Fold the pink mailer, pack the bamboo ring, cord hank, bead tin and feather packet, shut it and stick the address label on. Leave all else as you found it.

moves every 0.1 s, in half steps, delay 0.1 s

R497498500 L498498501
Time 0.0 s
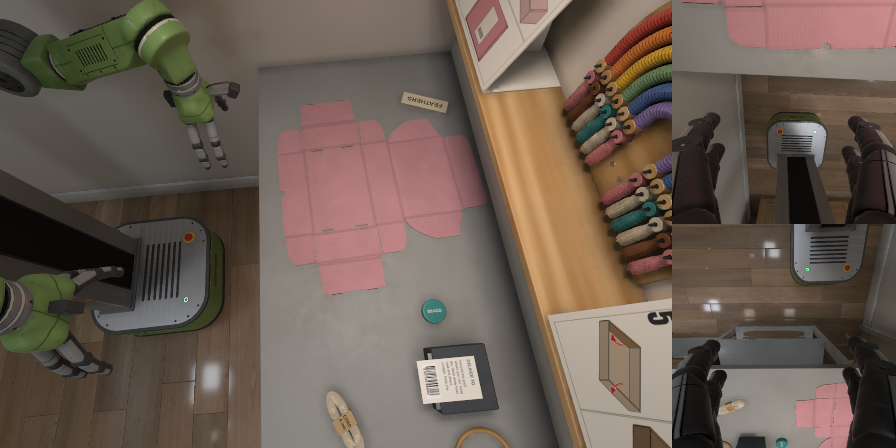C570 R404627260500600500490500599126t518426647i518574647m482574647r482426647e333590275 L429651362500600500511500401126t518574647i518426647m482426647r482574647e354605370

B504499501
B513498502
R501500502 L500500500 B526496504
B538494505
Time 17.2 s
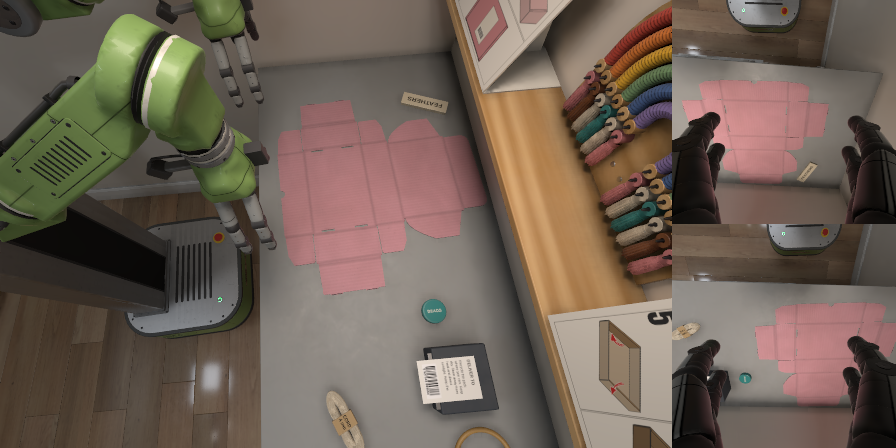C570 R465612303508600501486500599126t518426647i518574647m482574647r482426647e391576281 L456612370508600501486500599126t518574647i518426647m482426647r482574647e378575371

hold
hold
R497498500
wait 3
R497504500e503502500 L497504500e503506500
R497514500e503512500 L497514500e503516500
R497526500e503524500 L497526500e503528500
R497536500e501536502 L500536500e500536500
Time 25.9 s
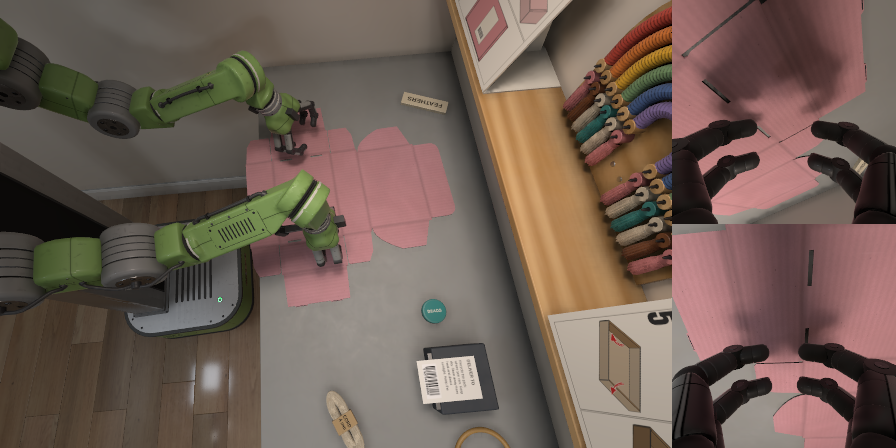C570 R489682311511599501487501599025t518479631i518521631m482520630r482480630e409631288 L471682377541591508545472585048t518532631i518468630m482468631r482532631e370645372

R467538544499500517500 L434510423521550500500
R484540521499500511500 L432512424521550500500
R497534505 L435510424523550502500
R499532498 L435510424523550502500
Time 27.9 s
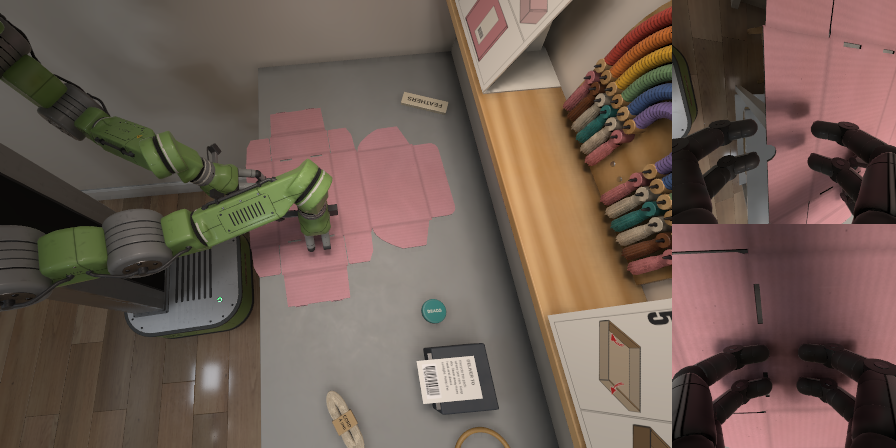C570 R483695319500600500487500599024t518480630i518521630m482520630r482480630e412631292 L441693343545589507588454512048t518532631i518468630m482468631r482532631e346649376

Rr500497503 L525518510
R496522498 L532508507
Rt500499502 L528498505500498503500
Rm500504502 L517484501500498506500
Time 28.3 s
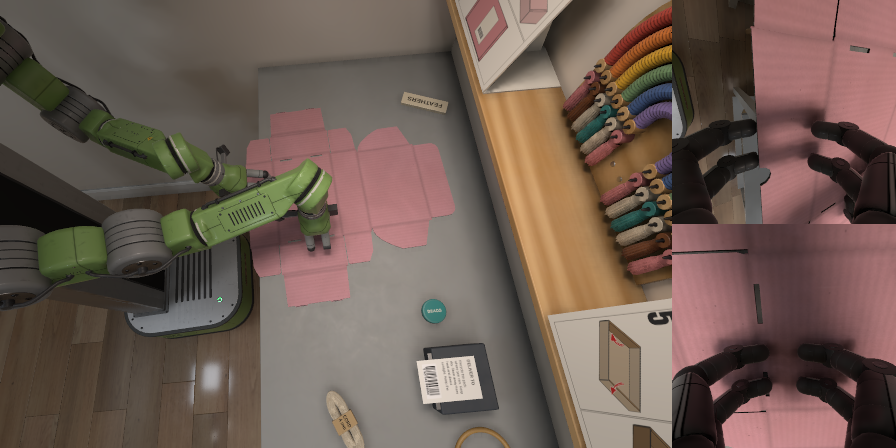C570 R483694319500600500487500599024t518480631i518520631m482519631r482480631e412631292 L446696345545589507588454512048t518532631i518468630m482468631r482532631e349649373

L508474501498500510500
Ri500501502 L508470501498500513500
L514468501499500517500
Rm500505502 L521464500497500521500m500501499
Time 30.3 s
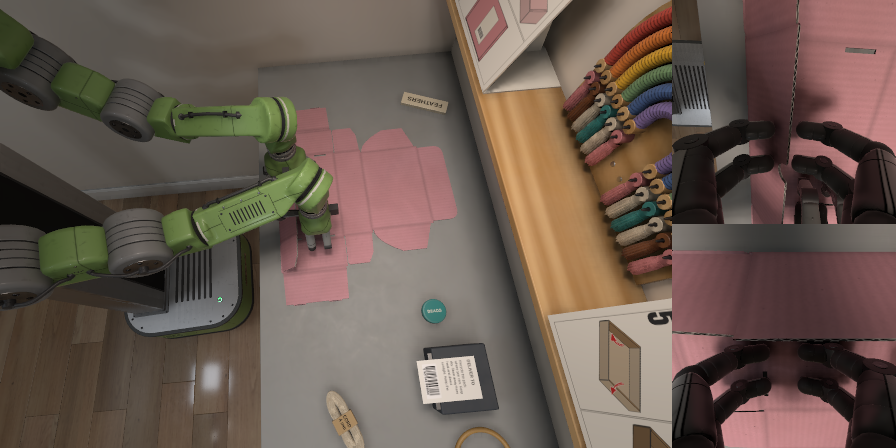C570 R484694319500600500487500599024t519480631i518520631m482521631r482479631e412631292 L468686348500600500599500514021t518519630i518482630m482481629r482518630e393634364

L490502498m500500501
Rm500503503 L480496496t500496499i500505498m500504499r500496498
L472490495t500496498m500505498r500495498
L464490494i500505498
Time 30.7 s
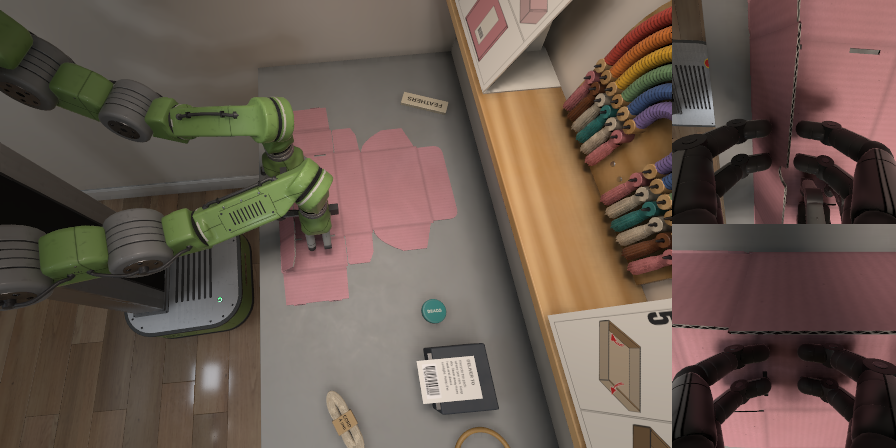C570 R484694319500600500487500599024t519480631i518520630m482521631r482479631e412631292 L465685348500600500599500514018t518516630i518483630m482482630r482516629e390635364

Ri500503503 L464490494500500497500t500498499i500504499m500504499
L464494494502500493500t500498500i500504499m500504499r500498500
Rt499497502 L469496495502500490500t500498500i500504499m500504499r500497499
L476498494502500490500t500497499i500505498m500505498r500496498
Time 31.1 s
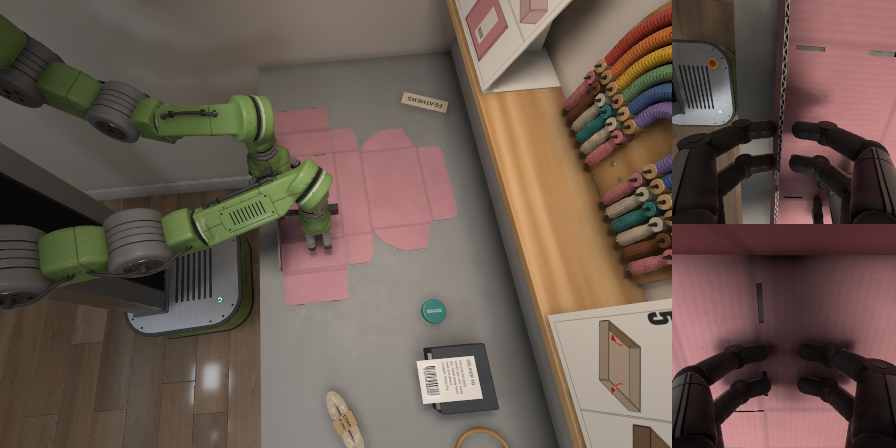C570 R484694319500600500487500599024t519480631i518520631m482521631r482479631e412631292 L458683347504600501599496514011t518513629i518487629m482486629r482513628e381637365

Rr500498502 L486500496502500499500t500496499i500505498m500506498r500495498
Rt500497502 L492502497499500511500t500496499i500506498m500506498r500495499
Rm500504502 L499502498497500515500t500496499i500506498m500506498r500495499
Lt500496499i500506498m500506498r500495499
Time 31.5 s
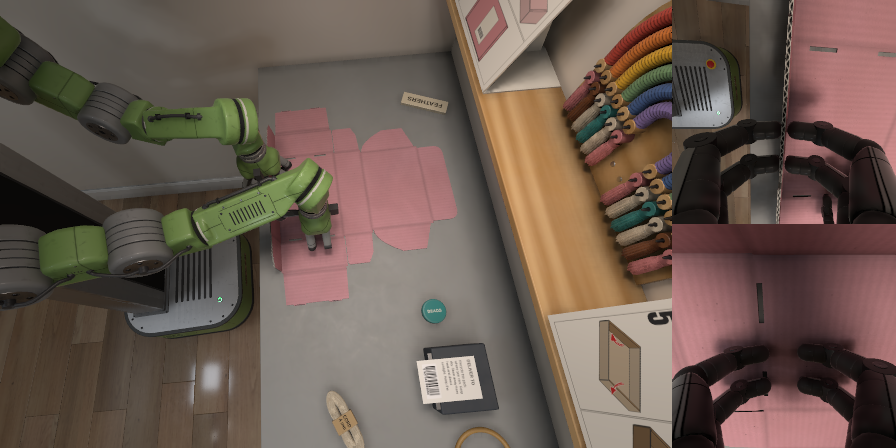C570 R484694319500600500487500599024t518480630i518520631m482521631r482479631e412631292 L455683346503600501599497514001t518509628i518492627m482491627r482508627e381636365

L500500500t500495499i500507498m500507498r500494498
Lt500495498i500507497m500508497r500492497
Ri500504502m500503502 Li500508496m500508496r500492496
Lt500494497i500509495m500509495r500491495
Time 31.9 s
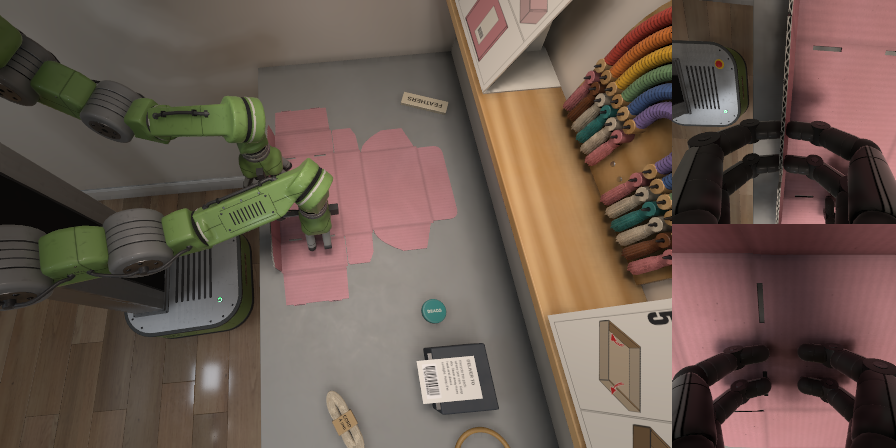C570 R484694319500600500487500599024t518480630i518520630m482521631r482479631e412631292 L455683346501600500599499514000t518508629i518493628m482492628r482507628e381636365

R492518497501500502500t501493502i500507502m500506502r500495502 Lt500494496i500510494m500510494r500490494
R490494495507504499500t501486503i500514503m500513502r500487502 L506502500501504502500t500493496
R492464494514508498500t501479505i500522506m500522505r500479505 L510502499500506503500i500511493m500511493r500489493
R496422495522512495500t500474509i500526511m500523511r500474511 L506502500t500493496i500512493m500512493r500488493
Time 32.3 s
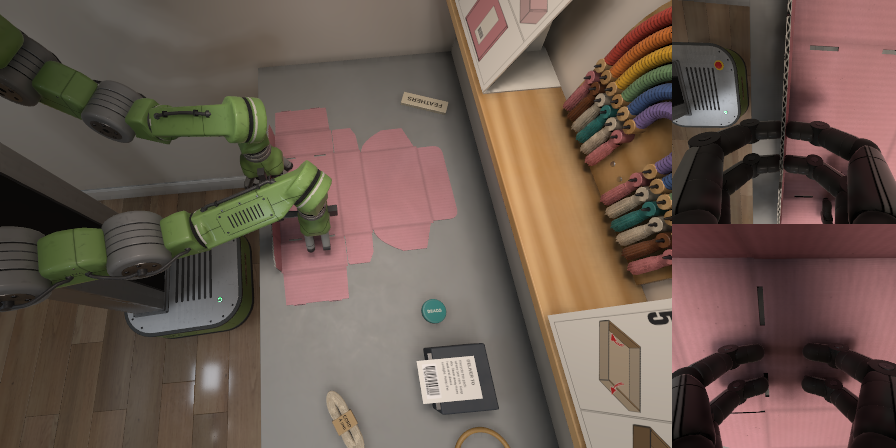C570 R483692319501600505489495599049t519467633i518532634m482532633r482469633e410631290 L456683346500600500599500512000t518507628i518492628m482492628r482507628e383635364

R500394494528512492500t500484512i500514512m500514513r500485513 L500502497500502500500t500493495i500513492m500512492r500487492
R510388484530514492500t499495510i500505509m500505510r500494510 L497502481t500492495m500513492
R524396469533514493500t499503506i500497505r500502505 L500504463i500514491m500513491r500486491
R548422448533514493500t500504502 L502502451i500515490m500514491r500485490
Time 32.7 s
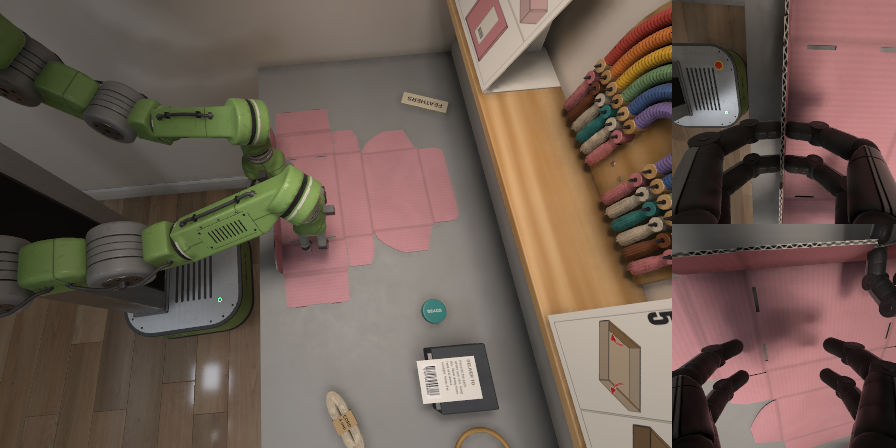C570 R485670316508596525498475597077t518453646i518547646m482546646r482454646e407627284 L456683343500600500599500512000t518507628i518492628m482492628r482507628e384635363

R566448430532514494500 L504502452t500491494i500516489m500515490
R577466421530516492500t500501500 L504494470494502500500r500484489
R577472418532516491500 L499484493486502499500t500490493i500517488m500516489r500483488
R576476419532516491500 L497476508482500497500
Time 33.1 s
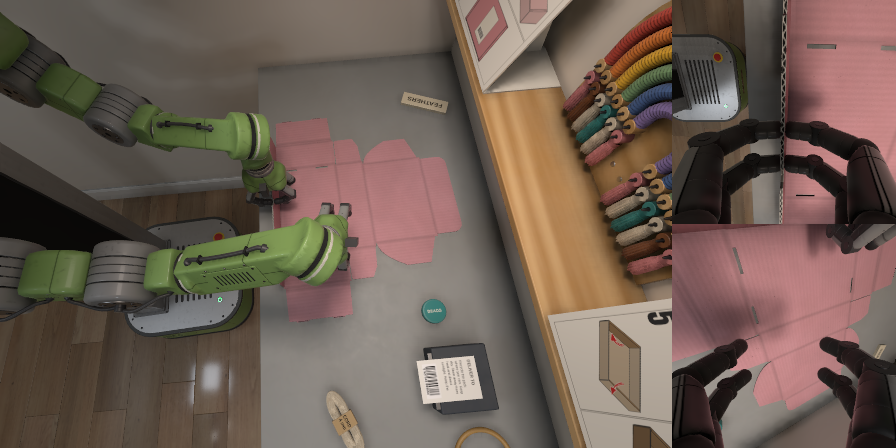C570 R501662302517588545506454588073t518455646i518545647m482545646r482455646e415623274 L457681337500600497599500511000t518507628i518492628m482492628r482507628e384634362

R577476424531516490500 L495474512483500499500
R584482436529516491500 L496476511483500499500
R596490452529516491500 L498476513483500499500
R604500480531516490500 L499478514483500499500
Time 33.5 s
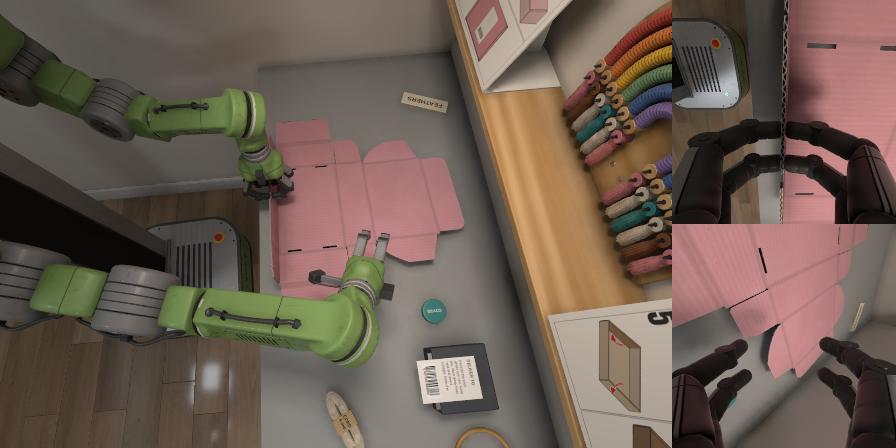C570 R519658289526575561512435575073t518455646i518545647m482545646r482455646e427617264 L457676338502599485599499511000t518507628i518492628m482492628r482507628e382633365

R603516506531516490500 L498480513486500499500
R580548523531516490500e555484490 L498486510489500499500i500518488m500517488r500482487e500496506
R550574528528516489500
R520576520522514492500e523498499
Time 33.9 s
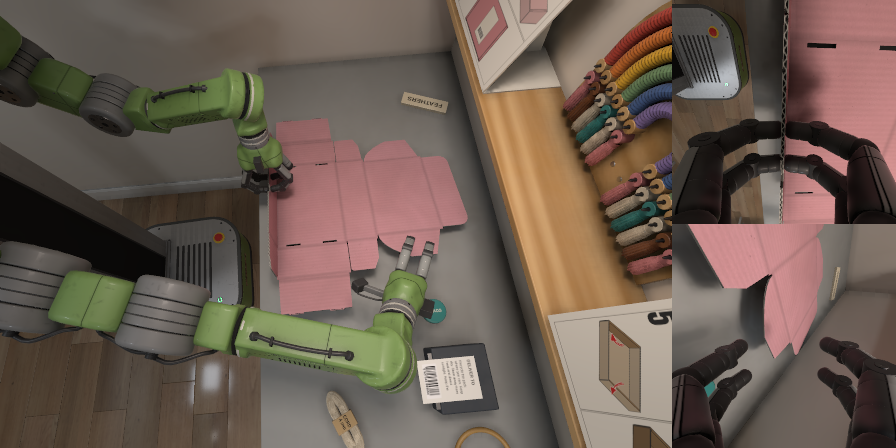C570 R537667291537558573515419557073t518456646i518545647m482545646r482455646e439612260 L457674340503598478599500511000t518507628i518492628m482492629r482507628e381633367

R504552517515512493500
R496532535
R494512561e482538534
R494498573e481536540
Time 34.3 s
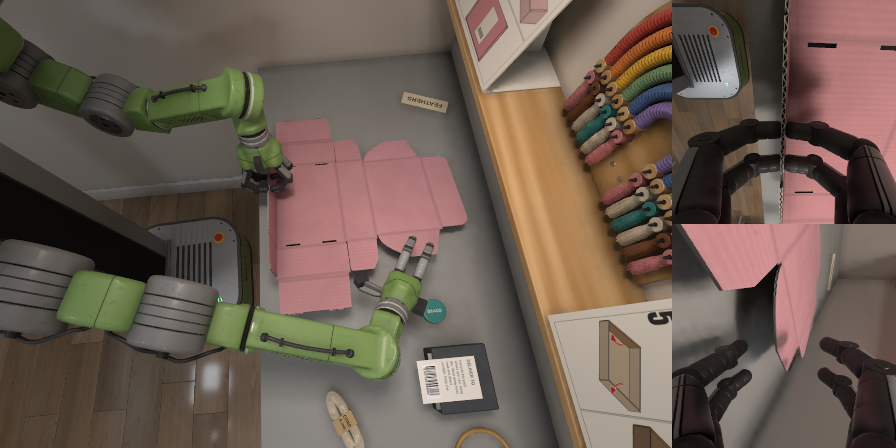C570 R538674298542552575515415551073t518456646i518545647m482545646r482455646e439614263 L457674340503598478599500511000t518507628i518492628m482492629r482507628e381633367

R492500570e484528537 L498500501500500500500
R494498545e493512522 L499508496506500500500
R494500518t500503496i500497497m500497497r500503496e497506508 L499516490511500501500e509508489
R498502504500504494500t500508491i500492490m500491490r500509489e491516505 L498522489514500501500e512510487
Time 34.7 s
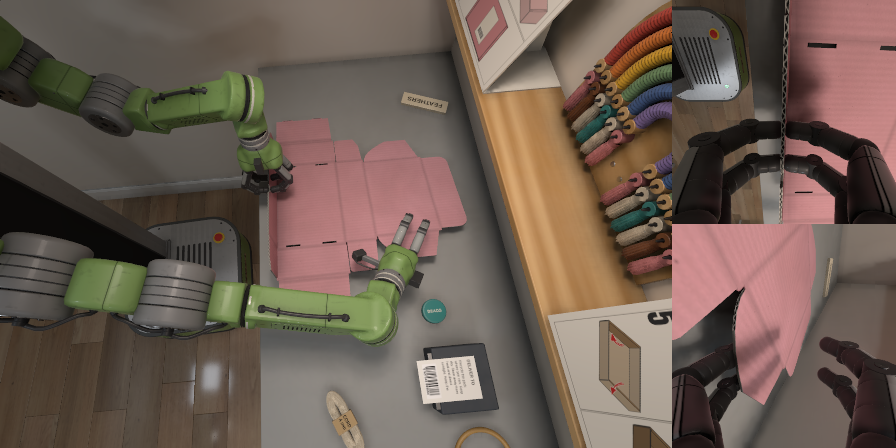C570 R537674308542552574515415551072t518456646i518544646m482544646r482456646e437619268 L457675339502598483599500511000t518507628i518492628m482492629r482507628e382633366

R500506503499506490500t500504498i500488485m500487485r500512485 L501520489514500501500e512506487
R497510505498508489500t500505502i500494502m500493502r500506502 L499520490515500503500e512502487
R498506507497510487500t500512503i500485505m500486505r500515505 L498520491515500503500t500490493m500517487r500482485e513502484
R497510505497510487500t500523497i500475502m500476502r500525502 L498522491515500503500
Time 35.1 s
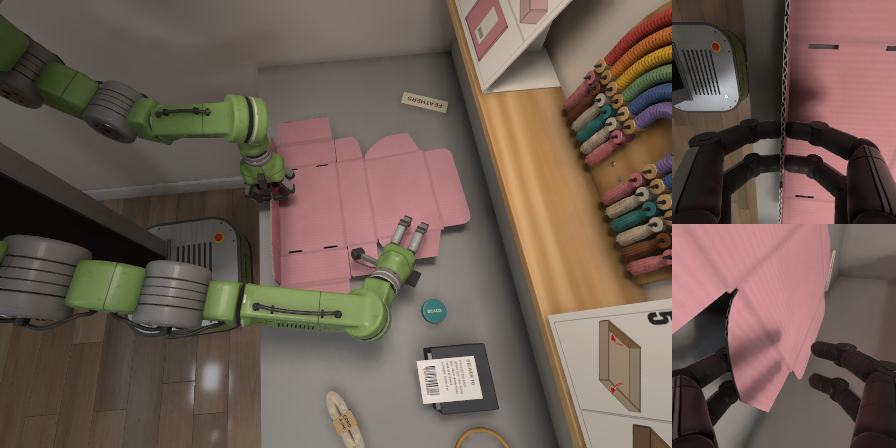C570 R538676308550550571512415551053t518464644i518533642m482533642r482466641e432625269 L457680337501600493599500511000t518507629i518492628m482492628r482507628e384634363

R500508506497510487500t500522495i500471494m500471494r500529494 L499522493514500501500
R500510506498508489500t500514492i500480489m500480489r500521489 L499514496
R500508506498508489500t500485499i500510493m500510493r500492491
Rt500487495i500521494m500521494r500479491 L496504501501502502500
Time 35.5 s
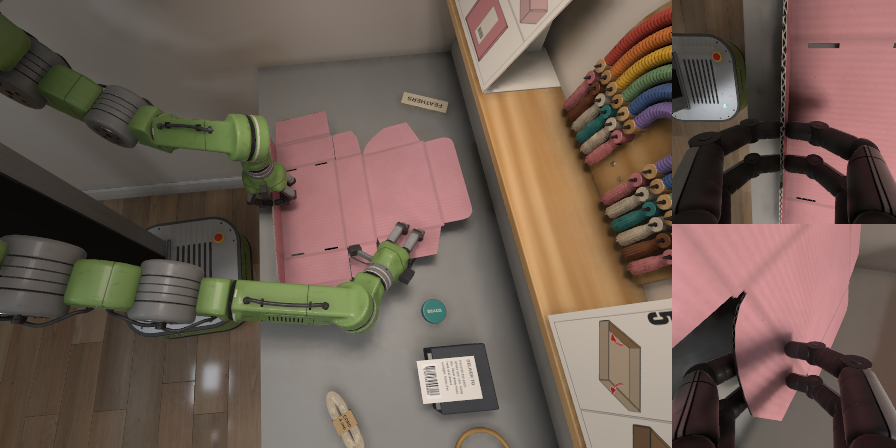C570 R539678309558546567508415552010t518482638i518509634m482509634r482488635e427630271 L457682336501600500599499512000t518507629i518492628m482492628r482507628e385635361

Rt500488492i500528494m500526494r500474491
R500496500499502498500t500496492i500515497m500514497r500479493
Rt500496496i500506499m500506499r500487494
Rt500498500i500500501r500493498
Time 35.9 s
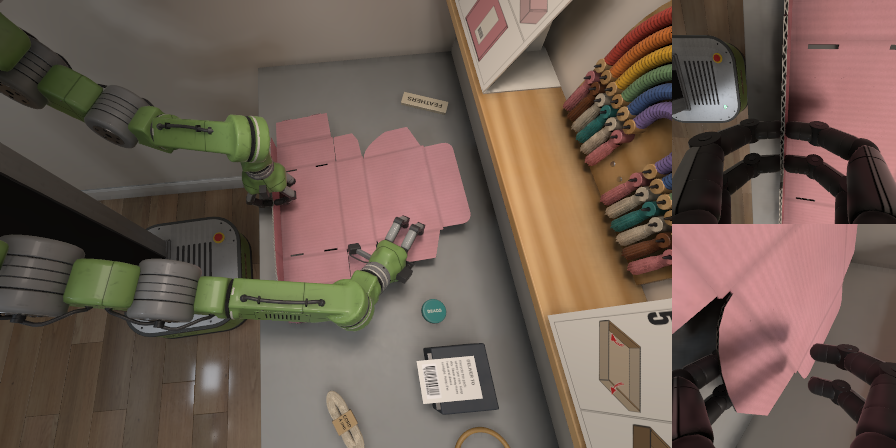C570 R539678309560546566507415553047t518469631i518532630m482532630r482462626e426631271 L457683336500600501599500511000t518507629i518492628m482492628r482507628e385635361

Rt500499501r500503503 L497504503499500498500t500493495i500514491m500513491r500485490
R496500501t501500500r500504505 L498502510501502492500t500497498i500505497m500505497r500494497
Rt500500499r500506505 L499502517503502485500t500501500i500500501m500500501r500500501
Rr500506503 L493502514502502480500i500499500m500499500r500501500
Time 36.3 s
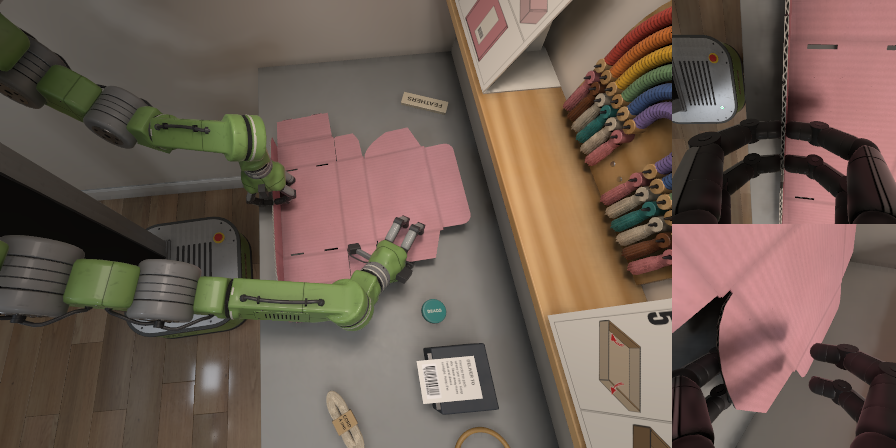C570 R539679309560546566507415553047t519468631i518532630m482532630r482464630e426631271 L458683338506600501599494511000t518507629i518492628m482492628r482507628e382637362

Rr500506502 L487502506502502480500t500502500i500498500m500498500r500502500
L483504502503500479500t500503500i500497500m500498500r500503500
Rr500504500 L484504500502500477500t500507500i500494500m500494500r500507500
L486502499502500477500t500511502i500489501m500489501r500511501
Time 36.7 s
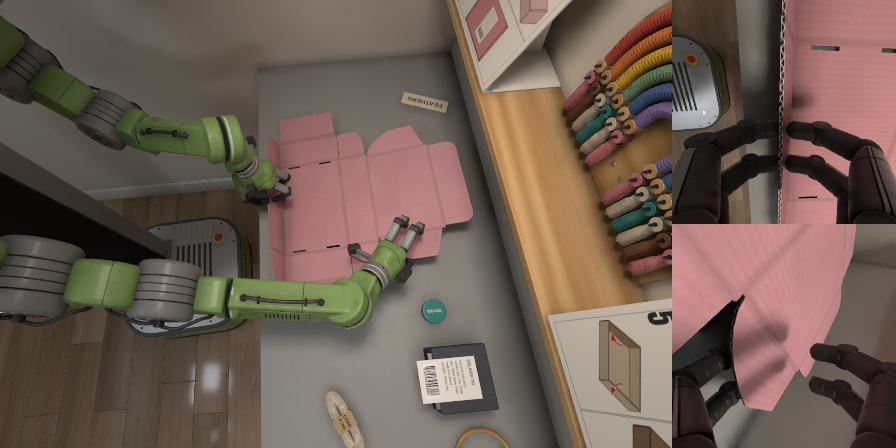C570 R539679309559546566507415553047t518468630i518532630m482532630r482469632e426631271 L456683338521598502597479510007t518511629i518489629m482489629r482511628e373642364

L484500500502500480500t500503501i500497501m500496501r500503501
Rr500501499 L480482498501500486500t500505501i500494501m500493501r500506502
L479460500500500494500t500509501i500491501m500491501r500509501
Rr500500499 L490434498500500500500t500514500i500486501m500486501r500514501
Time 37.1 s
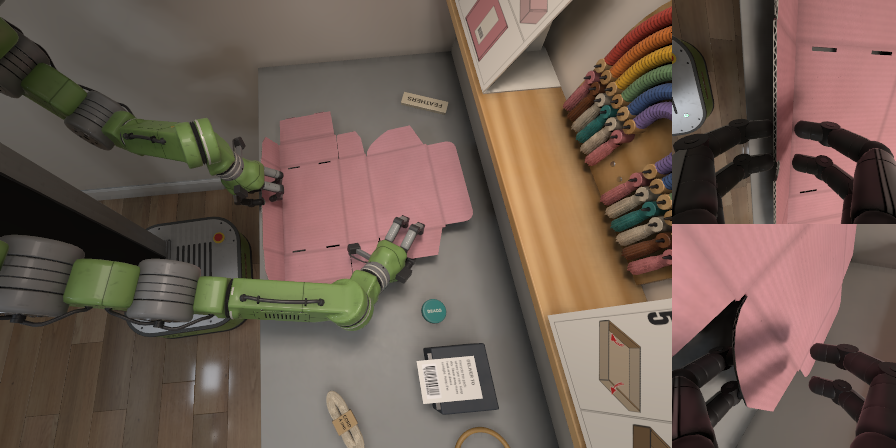C570 R538679309560546566507415553047t518468630i518532630m482532630r482470631e426631271 L452680338531595503595469510023t518520630i518481630m482480630r482519630e366643366

L510426497500500506500m500490501
Rr500499499 L546440498499500514500
L575462499497500521500t500502500m500498500
L592488500498500525500t500501501m500499500
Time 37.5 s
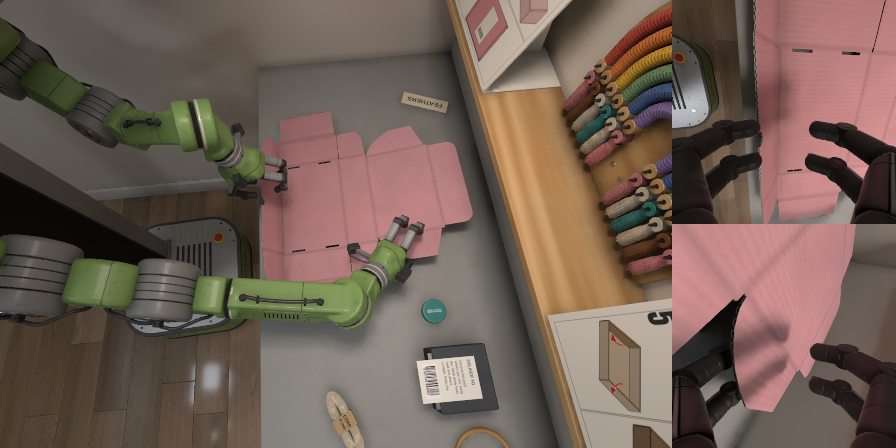C570 R538678309560546566507415553047t518468630i518532630m482532630r482469631e426631271 L460668337522597502597477510045t518531630i518470631m482470631r482530630e379635362

L592510497498500525500
L577538497497500524500
L557560499497500521500t500499500
L530578501497500515500
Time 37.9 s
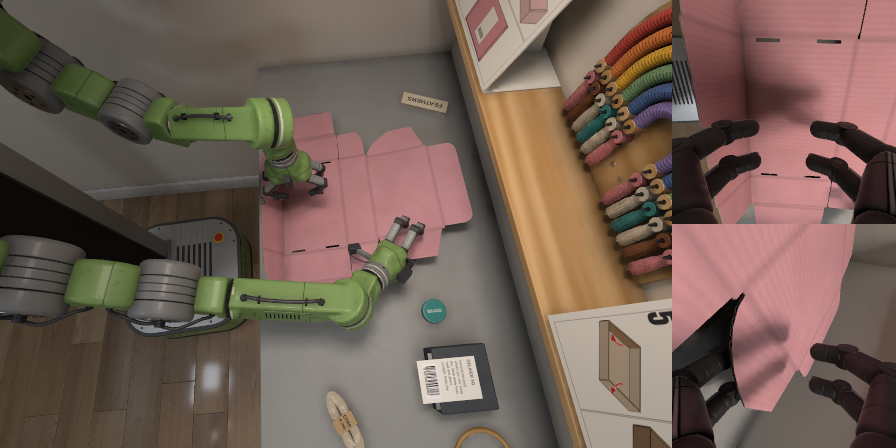C570 R539679309560546566508415553047t518468630i518532630m482532630r482469630e426632271 L476675337504600501599496510046t518531631i518470631m482470631r482530630e401626358

L510584502498500507500
L498572501
L496552501
L496536501
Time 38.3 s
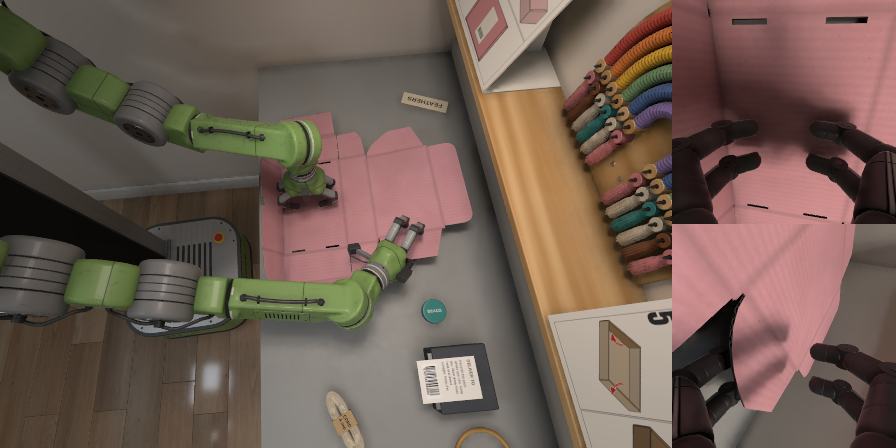C570 R539679309560546566507415553047t518468630i518532630m482532630r482469630e426632271 L478689337500600500599500510045t518530631i518470631m482470631r482530630e404629357

L497534503
L497532503
L496532501
Rt500502500 L494524502t500501500r500501501
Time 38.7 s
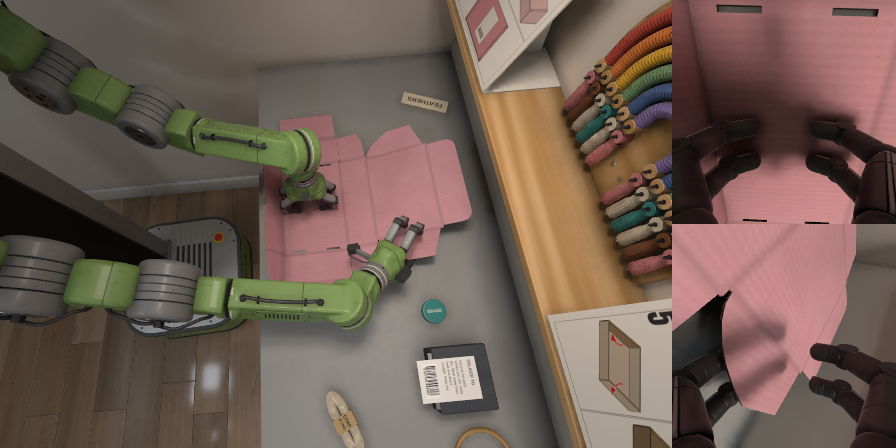C570 R538679309560546566507415553049t518466631i518532630m482532630r482468630e426631271 L478694337501600500599499510045t518530630i518469629m482470629r482530630e403631358

L494520502
hold
Rt500504499 Lt500501501i500500502m500499502r500501502
R501496502499498498500
R504484507501492489500t500504499 Li500500503m500499503
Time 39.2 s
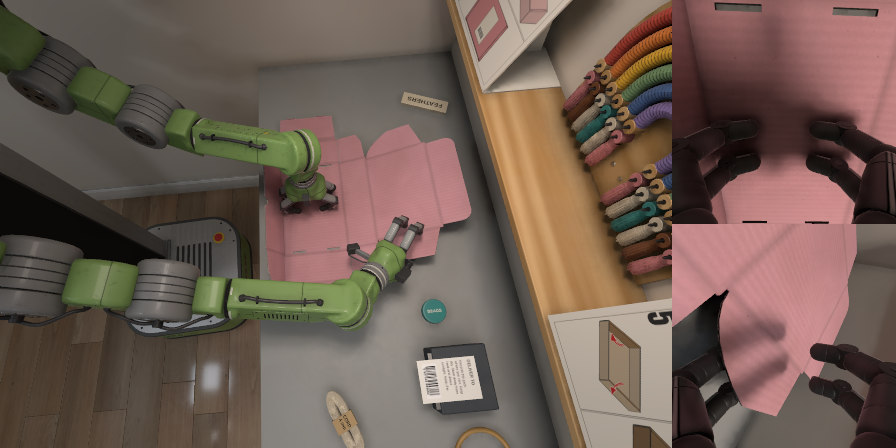C570 R538679309560546566507415553048t518467631i518532630m482532630r482469630e426631271 L478694337501600500599499510045t518530630i518469629m482470629r482530629e404631358

R505470512500484479500t500502500m500499500
R496462511497476471500t500504499i500496499m500496499r500504499 Lr500502502
R487460509494472468500t500506499i500493498m500492498r500507498 Lt501501501i500500503m500499503r500502502
R478460505491470465500t500507498i500491497m500491497r500509497 Lr500503503
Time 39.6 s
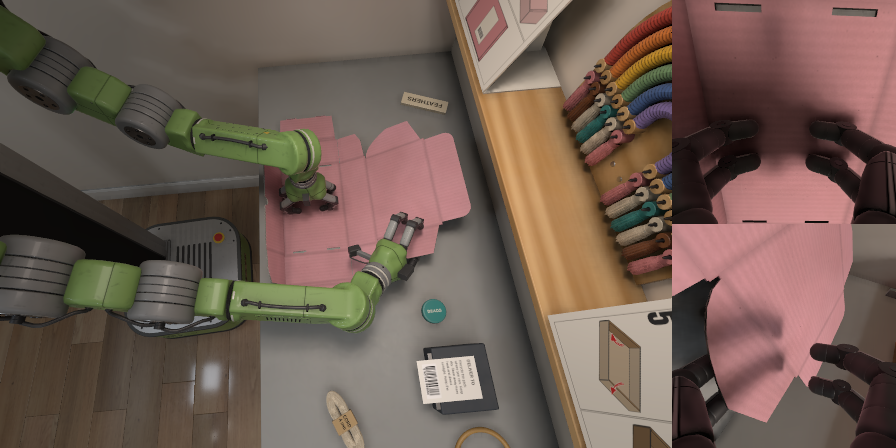C570 R538673311557538573487417554046t518468631i518530630m482530630r482470630e427631270 L478694337501600500599499510045t518530630i518469629m482470629r482530630e404631358

R474458504492468462500r500507498 Li500500504m500499504
R470460502492466462500t500506498i500494499m500495499r500506499
R469460503492466462500t500503500i500498501m500498501r500503501 Lt500501501
R466462503492466462500t500500501i500501500m500501500r500499500
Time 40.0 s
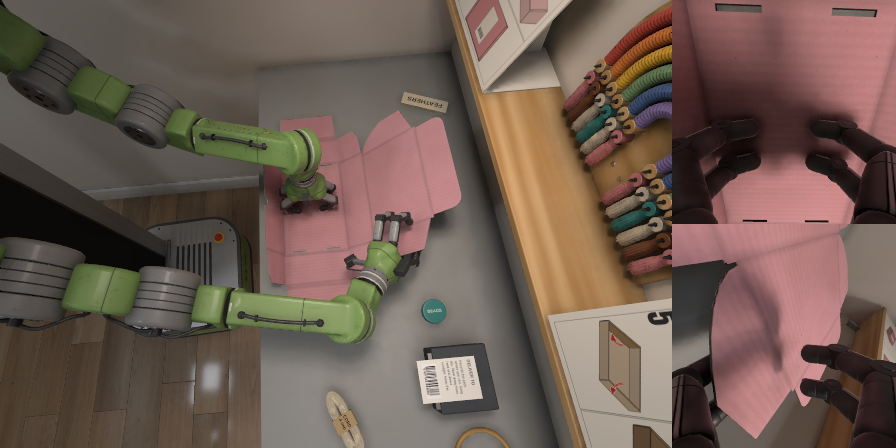C570 R532664312548528583454428552032t518474630i518522627m482522627r482477628e427631267 L478694337501600500599499510045t519531631i518470630m482470630r482530631e404631358

R463464503494466463500i500502500 Lm500498503
R460464503497464463500t500498500i500503500m500503500 Lr500504502
R460468503496462464500t500501499i500499500m500499500r500502499
R459468501494458466500t500500499i500501500m500500501r500501499
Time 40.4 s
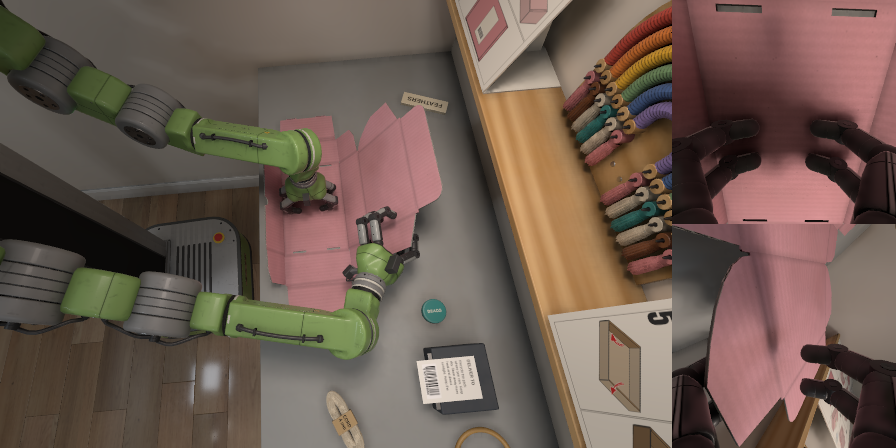C570 R524656312534520592425447539035t518472631i518523628m482524628r482474629e428630265 L478694337501600500599499510045t519531631i518470631m482470631r482530631e404631358

R457470502493458467500t500502499i500499500m500498500r500503499 Lt499500500i500499503
R454472502494458468500t500502500i500499500r500503500 Lm500497503
R453474503492460470500i500502502m500502502r500499502 Lr500505502
R454476505491464471500t500504499i500499501m500499501r500502501
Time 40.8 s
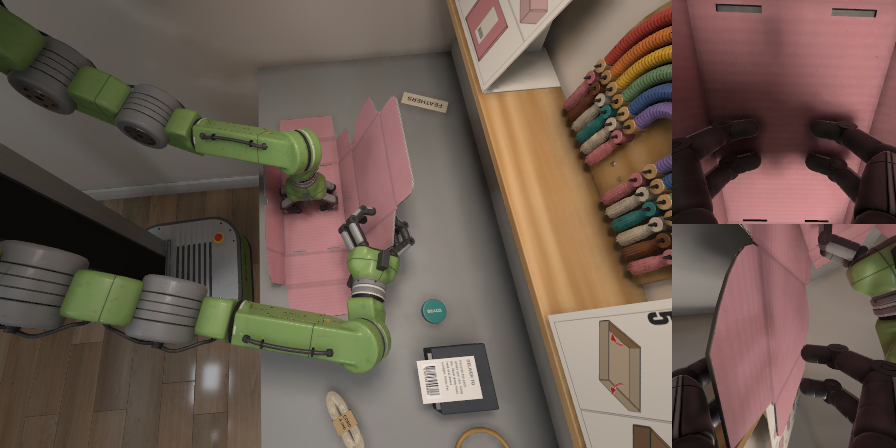C570 R515650312511519598407469517033t518473630i518523628m482522628r482475629e433624263 L478694337501600500599499510045t518531631i518470631m482470631r482530631e404631358

R457478508489468475500t500507498i500495499m500495499r500506498
R457482508489474478500t500510497i500489496m500489496r500512496
R461484507489480478500t500508497i500489496m500489496r500511496
R464490507492484481500t500507498i500491498m500491498r500508498
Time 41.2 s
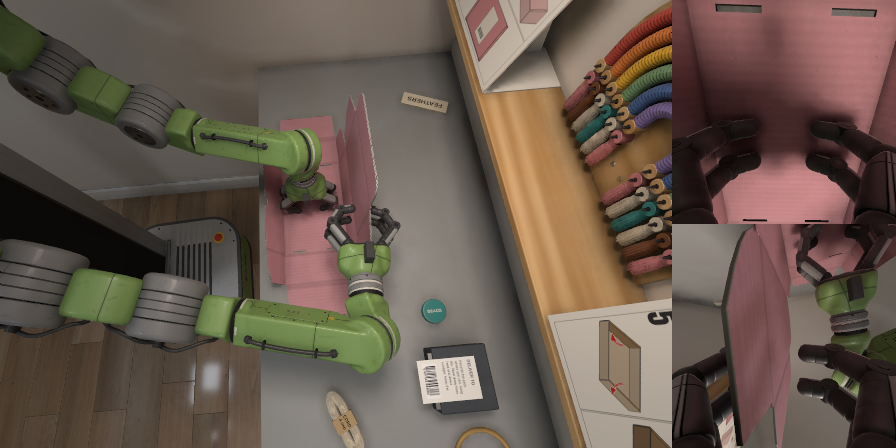C570 R505646313495526596401487499020t518480629i518517627m482516627r482482627e432625264 L478694337501600500599499510045t518531631i518469631m482470631r482530631e404631358

R470492508493488482500i500496500m500496500r500504500 Lr500505502
R474496507494490487500t500501501i500501502m500501502r500500502 Lm500496503
R480498504495494491500t500498502i500505503m500505503r500496503 Lr500506502
R487500503t500497503i500507504m500508504r500494504
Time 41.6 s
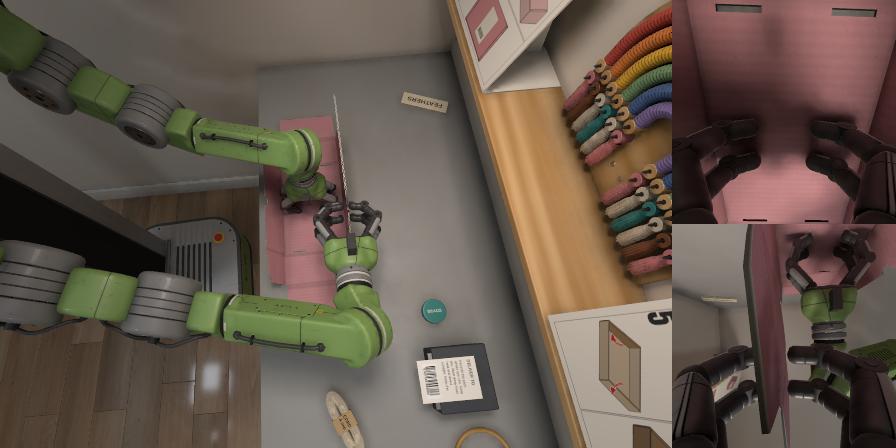C570 R499645314491532594400499491012t518484628i518512627m482512627r482486627e428628266 L478694337501600500599499510045t518531631i518470631m482470631r482530631e404631358

R494500502t500500502i500504503m500503503r500497503
R500500503t500503500i500498501m500498501r500502500
R504500502t500506498i500493498m500492498r500508497
R507500502t500510495i500486493m500486493r500514493 Li500498503
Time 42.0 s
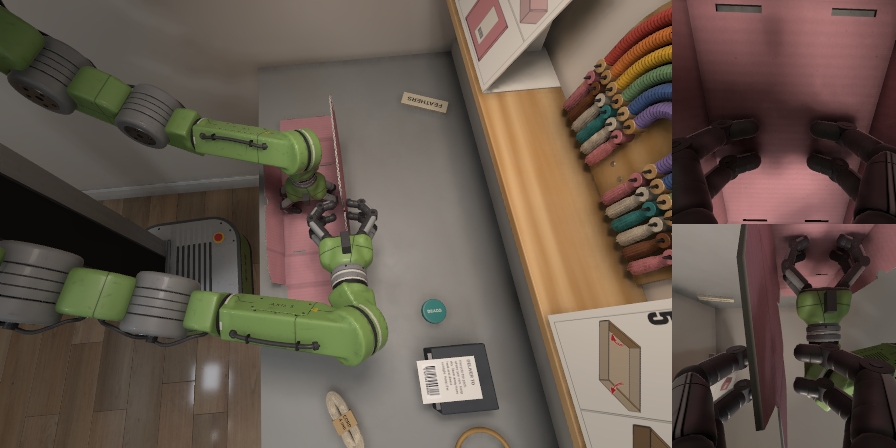C570 R498645314491533594400500491016t518483630i518515630m482515630r482484630e428628266 L478694337501600500599499510045t518531631i518469631m482470631r482531631e404631358

R507500502t500509495i500487493m500487493r500513493
R507500502t500510494i500486492m500486491r500513492 Lm500495503
R507500502t500509494i500490494m500486491r500513492
hold
